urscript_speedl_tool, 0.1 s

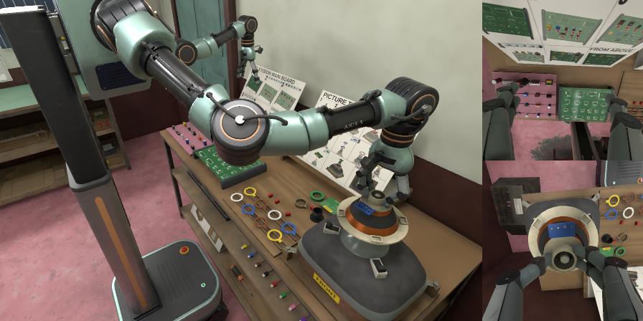R 298 442 489, 0 100 1, -51 -1 86, 29, tips 0 -22 145, 12 22 147, -12 24 146. L 17 422 1329, 0 100 0, 53 0 -85, 126, tips 0 75 145, 12 -74 147, -12 -74 147. Base. Camera 760, -2 56 83, 100 4 0

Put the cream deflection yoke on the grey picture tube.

speedl(in_tool([-0.001, -0.002, 0.108, 0.00, 0.00, 0.00]), a=5) # right
rq_move(227) # right
set_thumb([0.000, 0.000, 0.000]) # right
set_index([0.000, 0.000, 0.000]) # right
set_middle([0.000, 0.000, 0.000]) # right
speedl(in_tool([0.000, 0.000, 0.000, 0.00, 0.00, 0.00]), a=5) # left
rq_move(0) # left
set_thumb([0.000, 0.000, 0.000]) # left
set_index([0.000, 0.000, 0.000]) # left
set_middle([0.000, 0.000, 0.000]) # left
set_base([0.000, 0.000, 0.00])
